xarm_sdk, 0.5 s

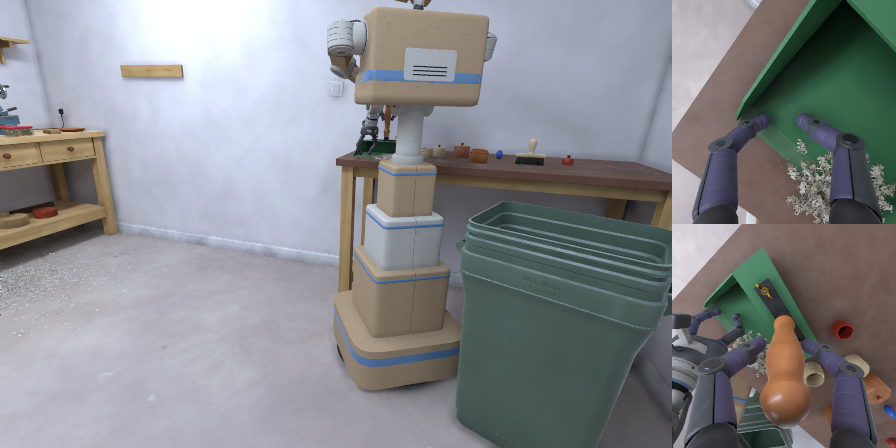R 477 -89 1046, 0 -1 -100, 34 -94 1, 41, tips 0 -29 146, 0 28 147. L 418 43 879, 31 5 -95, 15 -99 0, 30, tips 0 23 146, 0 -23 147. Base. Camera -1359 620 1116, 92 -22 -32, -23 -97 2
right.set_servo_cartesian([477.4, -88.7, 1045.8, 179.7, 0.0, 19.6])
right.set_gripper_position(277)
right.move_thumb(0.0, -29.3, 146.0)
right.move_index(0.0, 28.4, 146.7)
left.set_servo_cartesian([417.9, 42.8, 879.2, -180.0, -18.3, 8.7])
left.set_gripper_position(203)
left.move_thumb(0.0, 23.3, 146.0)
left.move_index(0.0, -23.4, 146.6)
base.move(0.0, 0.0, 0.0)

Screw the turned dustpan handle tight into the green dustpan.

right.set_servo_cartesian([477.9, -89.3, 1046.0, 179.7, 0.2, 42.1])
right.move_thumb(0.0, -28.8, 146.1)
right.move_index(0.0, 28.9, 146.7)
left.set_servo_cartesian([416.5, 44.3, 873.7, -179.5, -18.0, 8.6])
left.set_gripper_position(230)
left.move_thumb(0.0, 26.1, 147.1)
left.move_index(0.0, -25.2, 146.8)
base.move(0.0, 0.1, 0.0)
